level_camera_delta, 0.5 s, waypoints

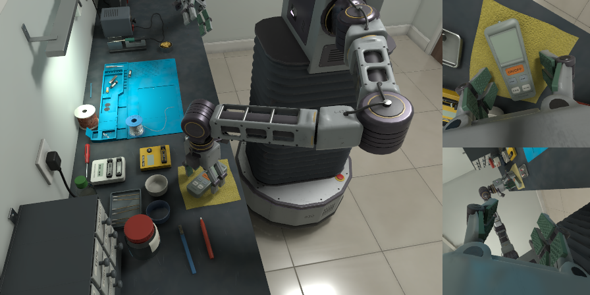R -80 588 1126, 18 33 -92, 61 70 37, 72. L -45 781 595, 2 100 1, 77 -1 -64, 85. Camera 1573, 0 74 67, 100 0 0

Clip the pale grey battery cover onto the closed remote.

L500430501500500500500
